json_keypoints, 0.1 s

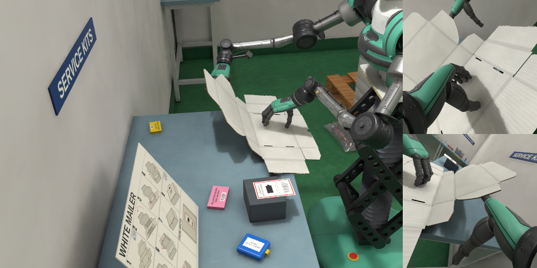R 599 -169 925, 9 35 -93, 22 91 36, 96, tips 17 -31 114, 27 144 97, 4 153 102, -18 145 97, -39 123 85. L 398 -28 870, 15 -6 -99, -94 29 -16, 63, tips 15 -6 125, 21 -85 125, 4 -82 124, -13 -86 121, -28 -88 109. Base. Camera 625 1475 1830, 4 -83 -55, -100 0 -7
{"right": {"points": [588.7, -211.2, 1036.5, 586.5, -221.6, 903.7, 612.4, -116.6, 945.6], "thumb": [16.9, -30.9, 113.8], "index": [26.7, 143.7, 96.6], "middle": [4.2, 153.0, 102.3], "ring": [-18.0, 144.6, 97.4], "little": [-38.5, 123.3, 84.9]}, "left": {"points": [379.3, -21.1, 988.2, 358.9, -15.6, 863.0, 436.8, -39.8, 876.6], "thumb": [14.9, -6.1, 124.7], "index": [21.0, -85.0, 125.1], "middle": [4.5, -82.4, 124.3], "ring": [-12.8, -86.3, 121.5], "little": [-27.8, -88.3, 109.4]}, "base": [0.0, 0.0, 0.000]}

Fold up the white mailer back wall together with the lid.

{"right": {"points": [580.8, -206.0, 1043.9, 579.6, -227.2, 912.3, 590.8, -116.6, 945.5], "thumb": [16.9, -31.0, 113.7], "index": [27.6, 144.8, 95.5], "middle": [4.4, 152.9, 102.7], "ring": [-17.6, 144.3, 97.7], "little": [-38.5, 123.4, 85.1]}, "left": {"points": [396.1, -18.9, 969.1, 353.6, -12.6, 848.5, 438.9, -38.7, 850.1], "thumb": [19.1, -1.9, 124.1], "index": [21.0, -84.8, 125.1], "middle": [5.2, -86.7, 127.2], "ring": [-12.9, -86.8, 121.6], "little": [-27.8, -89.1, 109.0]}, "base": [-0.2, -0.1, 0.000]}
